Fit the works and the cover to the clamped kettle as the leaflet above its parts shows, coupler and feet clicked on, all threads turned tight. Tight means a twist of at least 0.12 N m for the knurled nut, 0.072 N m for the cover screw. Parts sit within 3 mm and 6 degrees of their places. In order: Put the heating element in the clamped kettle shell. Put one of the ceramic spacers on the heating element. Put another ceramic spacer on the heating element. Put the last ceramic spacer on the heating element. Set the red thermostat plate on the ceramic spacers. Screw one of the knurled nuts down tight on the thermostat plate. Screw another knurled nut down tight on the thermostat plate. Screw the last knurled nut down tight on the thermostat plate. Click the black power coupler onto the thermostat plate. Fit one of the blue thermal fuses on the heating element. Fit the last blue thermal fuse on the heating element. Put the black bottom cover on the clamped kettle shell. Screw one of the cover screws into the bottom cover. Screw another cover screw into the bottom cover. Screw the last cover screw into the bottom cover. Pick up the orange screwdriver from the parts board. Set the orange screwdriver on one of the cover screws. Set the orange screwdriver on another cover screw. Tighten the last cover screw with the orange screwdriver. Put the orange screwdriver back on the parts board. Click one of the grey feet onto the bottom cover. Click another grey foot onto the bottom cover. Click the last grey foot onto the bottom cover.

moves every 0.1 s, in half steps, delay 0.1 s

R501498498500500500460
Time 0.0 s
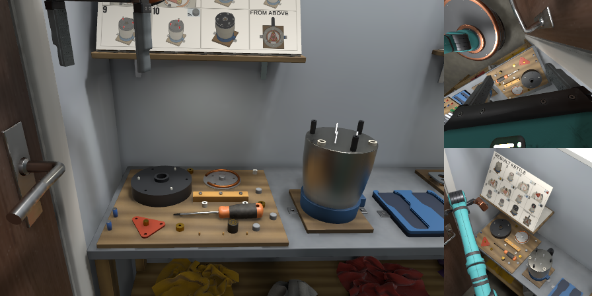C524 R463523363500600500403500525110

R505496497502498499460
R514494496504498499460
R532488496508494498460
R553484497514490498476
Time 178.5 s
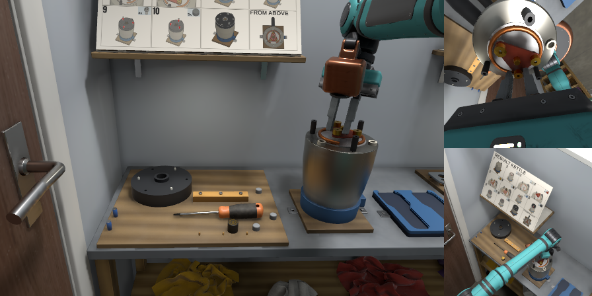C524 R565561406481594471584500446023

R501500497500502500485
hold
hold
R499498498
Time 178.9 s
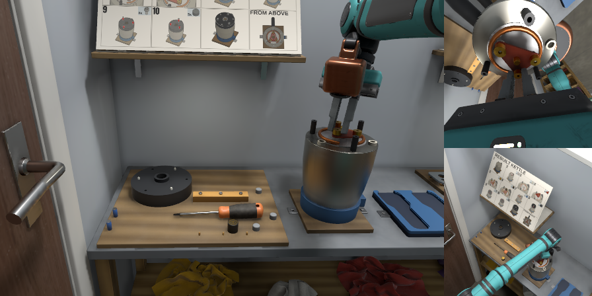C524 R566561406481594471584500446016

R499498498500512500500
R499498498500554500500
R499498498500596500500
R499498498502628499500
R499498499500638500500
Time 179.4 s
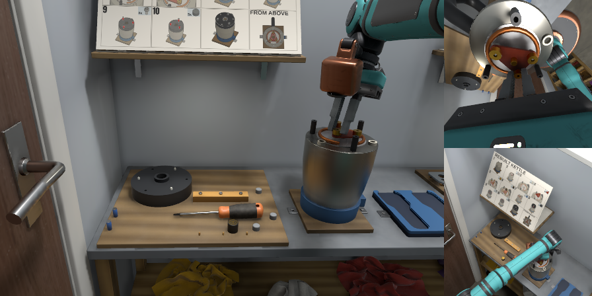C524 R566561406475594476569500428016

R499498497500642500500
R499498497500640500500
R498498498500640500500
R498498498500636500500
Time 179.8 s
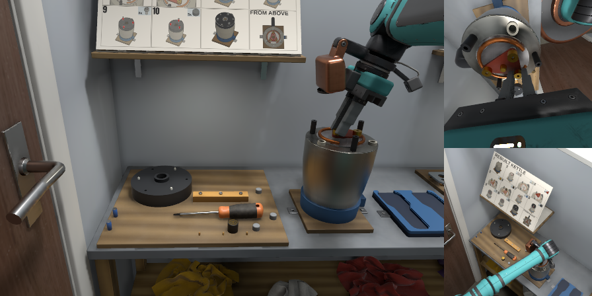C524 R566561406466594502496500400016

R498498499500630502500
R499498498501622502500
R499498498501616502500
R499498499501610501500
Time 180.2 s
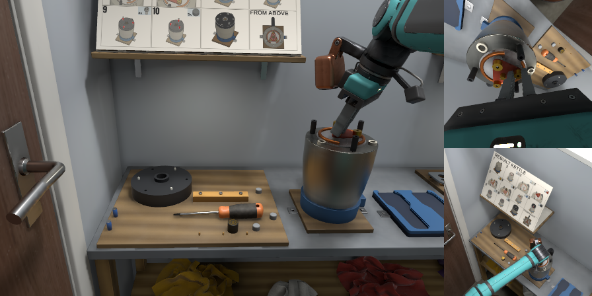C524 R566561406477594524428500431016

R498498499500608500500
R498498499500604500500
R498498499500604500500
R498498498502604500500
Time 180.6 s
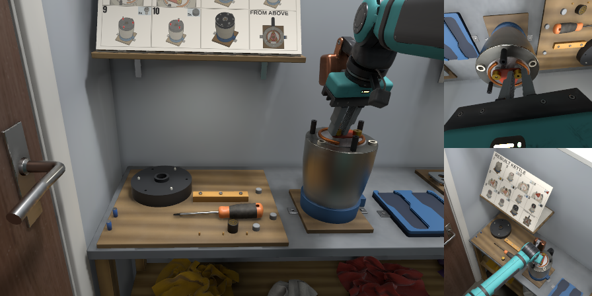C524 R566561406496594533401500487016

R498498498502606500500
R500498498502608500500
R499498498500612500500
R499498498500616500500
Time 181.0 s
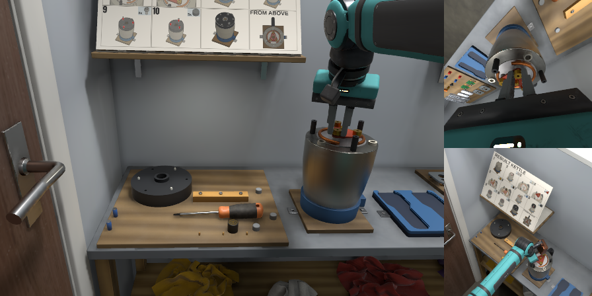C524 R566561406516594530411500546016

R499498498500622500500
R499498499500630500500
R498498499500620500500
R499498497500594500500
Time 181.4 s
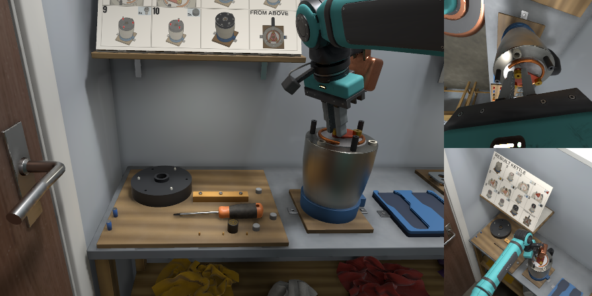C524 R566561406531594513461500592016

R500498498500558500510
R500498498500528500507
hold
hold
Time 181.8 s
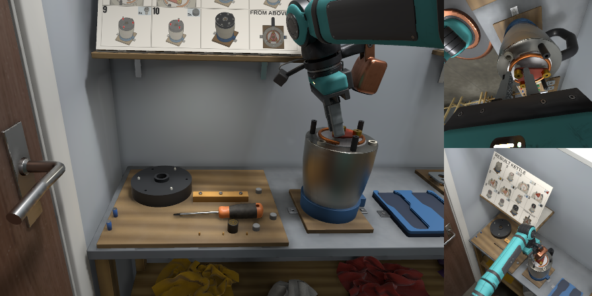C524 R566561406534594499504500600023

R500498500500480500500
R500498498500438500500
R500498498500398500500
R500498496502374500500
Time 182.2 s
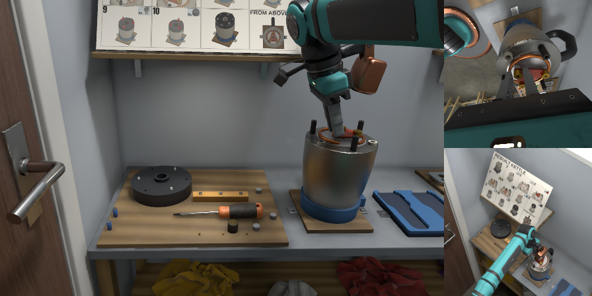C524 R565561406534594501494501600023

R500498498502370500500
R501498498502374501500
R498498499503380499500
R499498499503386500500
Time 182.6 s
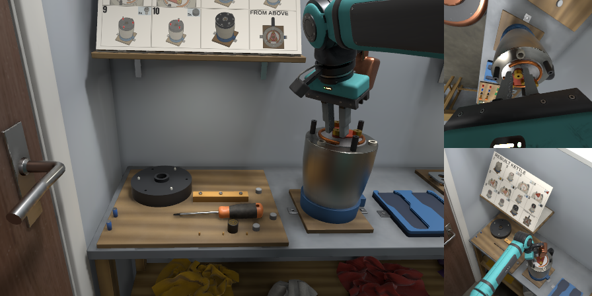C524 R566561406524594523430500571023

R499496498503390500500
R499496498502392499500
R499498498500394500500
R500498498500394500500
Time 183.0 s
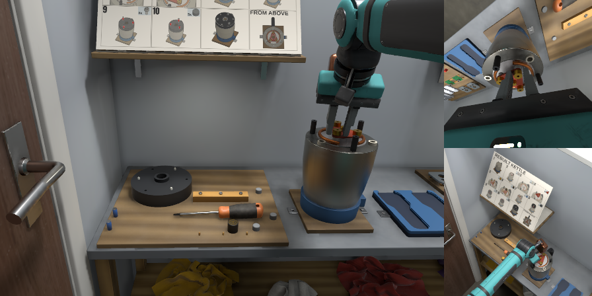C524 R566561406505594533401500514023

R500500500500394500500
R500498500502392500500
R500498500502388501500
R500498500500384500500
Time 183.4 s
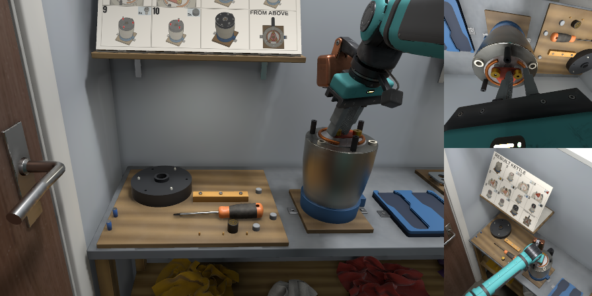C524 R565561406485594530411500455023

R500498500500378500500
R499500499500372500500
R499500498498366501500
R499498498498362501500
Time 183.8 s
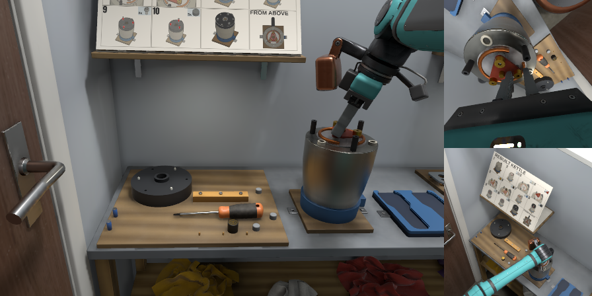C524 R566561406469594514460501409023

R500498498498362500500
R500498498498362500500
R498498498498366500500
R499498497498382499500
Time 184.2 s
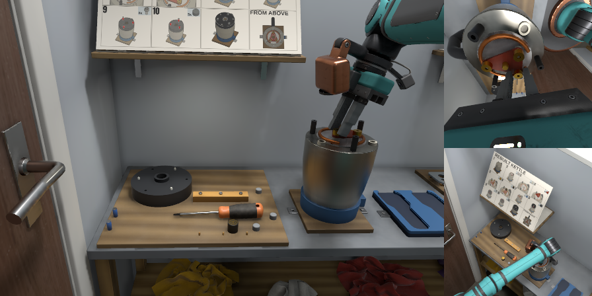C524 R566561406468594488536501407023

R499498497498406499500
R500498497499442499500
R500498497500472500500
hold
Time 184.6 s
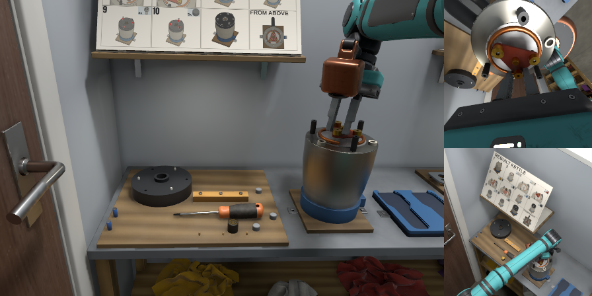C524 R565561406480594472582500443023

hold
hold
hold
R500498500500500500486
hold
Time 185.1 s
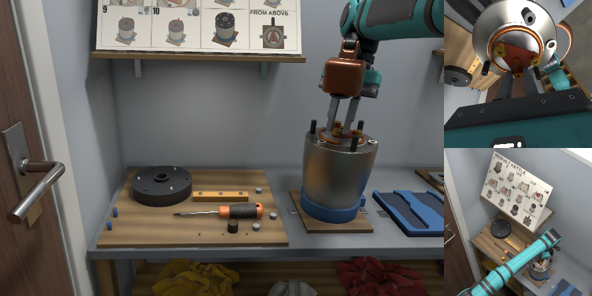C524 R565561406481594471584500446023

hold
R499498498
R499498498500524500500
R499498498500568500500
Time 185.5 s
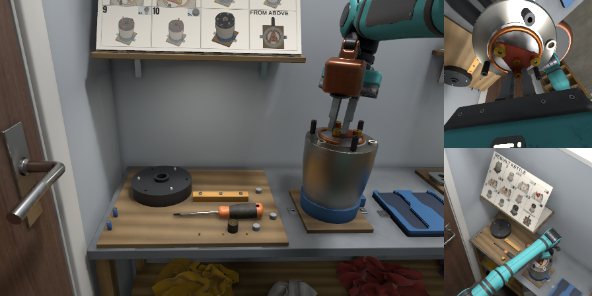C524 R566561406481594471584500446016

R499498498500610500500
R499498498500632500500
R498498499500640500500
R499498497500640500500
